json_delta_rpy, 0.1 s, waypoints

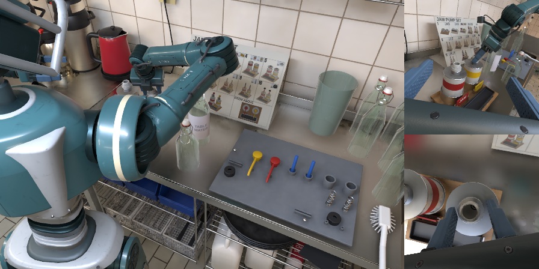R 535 -140 163, 40 1 -91, 4 -100 0, 45. L 498 168 273, 24 -97 -10, -97 -24 -1, 110. Base. Camera -400 -401 819, 73 6 -68, 7 -100 0

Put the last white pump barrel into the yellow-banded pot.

{"right": {"position": {"x": -0.2, "y": 0.3, "z": -0.2}, "rotation": {"roll": -0.1, "pitch": -0.4, "yaw": 0.0}, "grip": 0.47}, "left": {"position": {"x": 0.3, "y": -0.5, "z": 0.4}}, "base": {"forward": -0.1, "left": 0.2, "turn_left": 0.0}}
